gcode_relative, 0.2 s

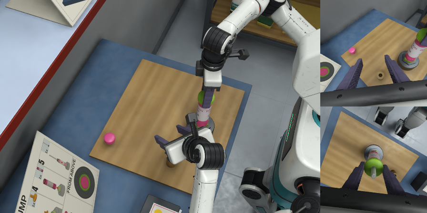R 409 -61 233, 0 0 -100, -33 94 0, 52. L 470 109 227, 54 -45 -71, -64 -77 0, 64. Base. Camera 302 650 1239, 19 -52 -84, -93 -36 1

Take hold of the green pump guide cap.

T1 G91 G1 X0.0 Y0.0 Z-1.1 A-0.1 B0.0 C-22.1 S46.8
